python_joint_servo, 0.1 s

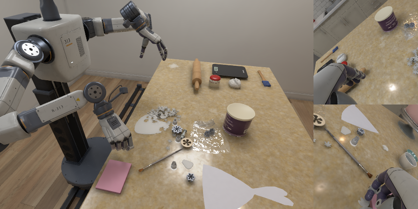R joints 39 67 -41 121 40 -90 74, 507 -367 39, -1 1 -100, 85 -53 -1, 12, tips 17 26 107, 18 61 108, 6 45 64, -10 42 57, -22 41 52. L joints 90 31 -68 117 62 -104 76, 507 68 213, 0 0 -100, -100 0 0, 96, tips 15 12 123, 21 -106 124, 4 -106 125, -13 -107 122, -28 -104 102. Torso joints 699. Base. Camera 731 -769 563, -19 78 -60, 97 23 0
right.servo_j([0.689, 1.177, -0.720, 2.113, 0.696, -1.564, 1.292])
right.gripper.move(0.012)
right.move_thumb(0.017, 0.026, 0.107)
right.move_index(0.018, 0.061, 0.108)
right.move_middle(0.006, 0.045, 0.064)
right.move_ring(-0.010, 0.042, 0.057)
right.move_little(-0.022, 0.041, 0.052)
left.servo_j([1.573, 0.537, -1.187, 2.038, 1.084, -1.818, 1.332])
left.gripper.move(0.096)
left.move_thumb(0.015, 0.012, 0.123)
left.move_index(0.021, -0.106, 0.124)
left.move_middle(0.004, -0.106, 0.125)
left.move_ring(-0.013, -0.107, 0.122)
left.move_little(-0.028, -0.104, 0.102)
torso.move(0.699)
base.move(0.000, 0.000, 0.000)

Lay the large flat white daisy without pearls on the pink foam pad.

right.servo_j([0.636, 1.296, -0.679, 2.036, 0.780, -1.380, 1.171])
right.gripper.move(0.000)
right.move_thumb(0.017, 0.028, 0.105)
right.move_index(0.019, 0.056, 0.106)
left.servo_j([1.573, 0.538, -1.187, 2.037, 1.084, -1.818, 1.331])
